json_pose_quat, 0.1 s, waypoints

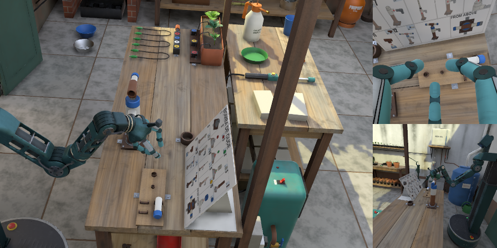R 650 119 213, 53 8 -84, -46 -81 -37, 41, tips 0 -29 152, 25 14 153, -25 14 152. Base. Camera 813 -929 1253, -4 76 -65, 99 11 7
{"arm": {"position": [0.650, 0.119, 0.213], "rotation": [0.123, -0.917, 0.284, -0.251], "gripper": 0.041, "thumb": [0.000, -0.029, 0.152], "index": [0.025, 0.014, 0.153], "middle": [-0.025, 0.014, 0.152]}, "base": [0.000, 0.000, 0.000]}

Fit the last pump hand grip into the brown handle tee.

{"arm": {"position": [0.671, 0.054, 0.158], "rotation": [0.077, -0.913, 0.358, -0.179], "middle": [-0.025, 0.015, 0.152]}}
